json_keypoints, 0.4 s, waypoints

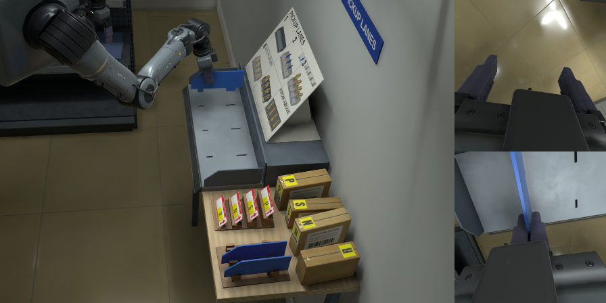R 623 -187 170, 17 -15 -97, -65 -76 0, 8. L 537 315 154, 0 0 -100, 0 -100 0, 94. Base. Camera -573 -1225 1397, 56 43 -71, 66 -75 7
{"right": {"points": [603.1, -169.3, 286.5, 632.3, -176.7, 169.6, 614.3, -197.7, 169.7]}, "left": {"points": [537.3, 315.0, 274.0, 537.4, 258.1, 153.9, 537.4, 372.1, 154.0]}, "base": [0.0, 0.0, 0.000]}

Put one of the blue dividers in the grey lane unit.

{"right": {"points": [619.2, -158.2, 223.0, 646.7, -168.2, 106.1, 633.7, -183.4, 106.1]}, "left": {"points": [536.8, 314.9, 273.7, 536.8, 257.9, 153.7, 536.8, 371.9, 153.7]}, "base": [0.0, -0.1, 0.000]}
